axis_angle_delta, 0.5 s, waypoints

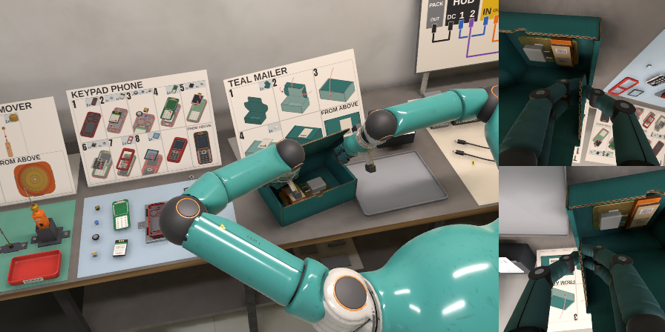R 541 -58 138, 52 2 -85, 4 100 4, 0, tips 0 -8 145, 12 5 145, -12 7 146. L 538 151 139, 51 -10 -85, 1 99 -12, 0, tips 0 8 144, 12 -7 145, -12 -5 145. Base. Camera -320 522 1096, 68 -23 -69, -38 -92 -6

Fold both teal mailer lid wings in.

right position: -0.5 -0.1 -0.9; rotation: -0.12 -0.98 0.15 5.0; thumb: 0.0 2.4 -1.4; index: 0.0 -1.6 -0.8; middle: 0.0 -1.6 -0.8
left position: -0.3 0.4 -1.4; rotation: -0.02 -0.97 -0.25 5.5; thumb: 0.0 -2.3 -1.4; index: 0.0 1.9 -1.0; middle: 0.0 1.4 -0.7
base: 0.0 0.0 0.0
